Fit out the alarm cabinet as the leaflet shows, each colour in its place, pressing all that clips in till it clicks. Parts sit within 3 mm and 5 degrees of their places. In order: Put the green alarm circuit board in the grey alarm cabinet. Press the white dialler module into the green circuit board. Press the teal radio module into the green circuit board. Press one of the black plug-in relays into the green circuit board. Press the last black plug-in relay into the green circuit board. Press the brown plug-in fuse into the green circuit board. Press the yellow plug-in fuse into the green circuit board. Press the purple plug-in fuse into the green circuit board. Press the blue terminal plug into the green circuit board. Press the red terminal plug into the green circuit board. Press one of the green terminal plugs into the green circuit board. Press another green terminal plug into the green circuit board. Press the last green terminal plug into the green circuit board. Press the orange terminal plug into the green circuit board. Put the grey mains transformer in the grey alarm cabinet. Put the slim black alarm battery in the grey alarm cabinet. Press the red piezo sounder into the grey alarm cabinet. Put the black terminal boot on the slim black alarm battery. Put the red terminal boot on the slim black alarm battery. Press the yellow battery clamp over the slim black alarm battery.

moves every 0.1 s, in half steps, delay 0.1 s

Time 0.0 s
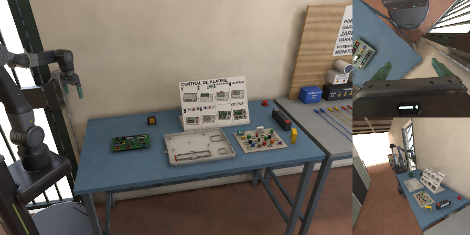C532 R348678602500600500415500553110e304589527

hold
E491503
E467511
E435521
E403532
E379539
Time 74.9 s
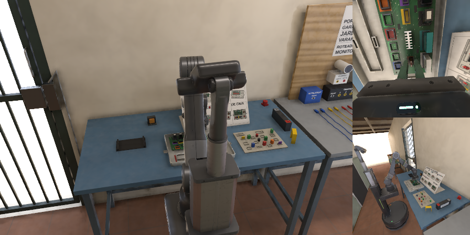C532 R528731563500600500484500599016e514604503

R537460499
R570468498
R598482500
R612490501
R616494499500502498500
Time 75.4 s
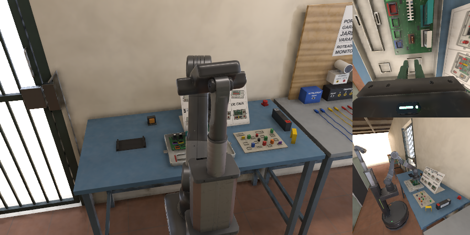C532 R546723564499600500484500599016e521602500

R618498502
R614500501
R610502500
R600502500500502498500
R586504499
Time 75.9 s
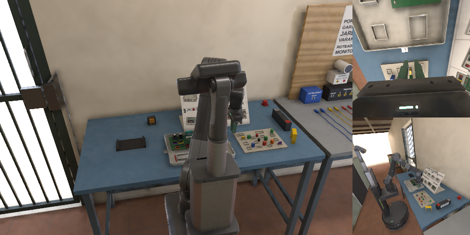C532 R578724564500600500485500599016e536606504

R562508498
R537514499
R516516499
R504512499
R500506498
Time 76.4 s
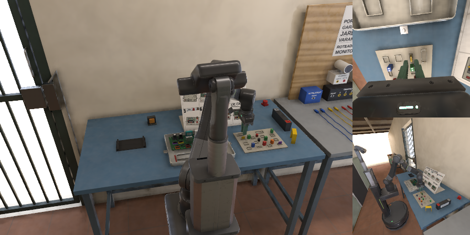C532 R591727565500600500485500599016e544611508

hold
hold
hold
R498506498
R496516497500498500500
R496526497
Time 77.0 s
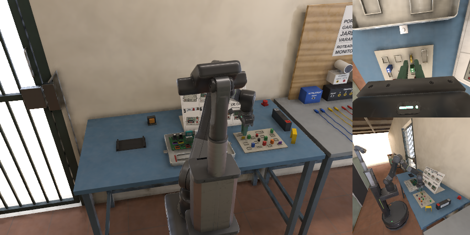C532 R591729564500600500485500599016e545611508

R498528498500498500500
R498522500
R498514498
hold
hold
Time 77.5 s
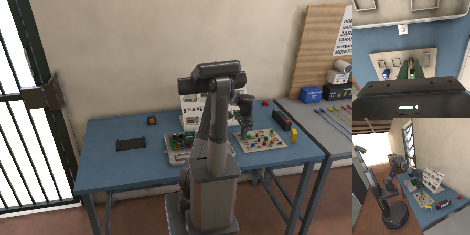C532 R591735564500600500484500599016e546614512

hold
R498498500
hold
R498498500
R498498500
hold
hold
R498498498500500500484
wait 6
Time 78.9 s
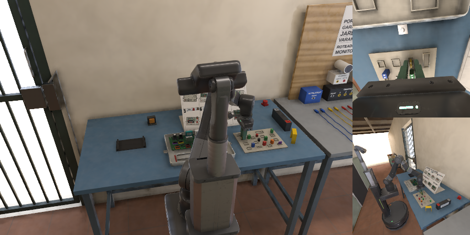C532 R590735565500600500484500599010e546614512

hold
hold
R498490498
R496478499
R482456496
R464438495
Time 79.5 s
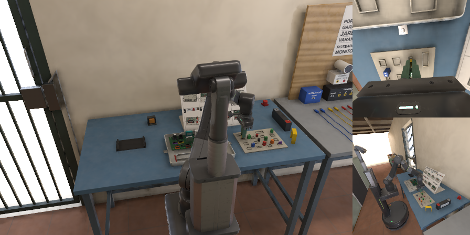C532 R590732565500600500484500599004e546613511

R428438493
R395452493
R379472492
R373488490
R371496490
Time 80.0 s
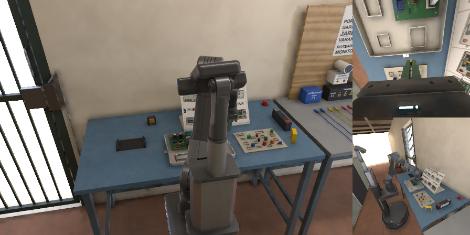C532 R565720563501600500484500599004e531603501

R371498490
R371498490
R371500490
R374500488
R378504489
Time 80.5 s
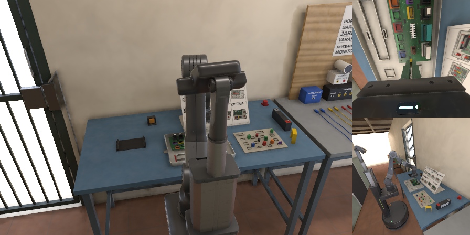C532 R529719561501600500484500599004e516599494

R383510492
R395516493
R422528494
R450536496
R478530498
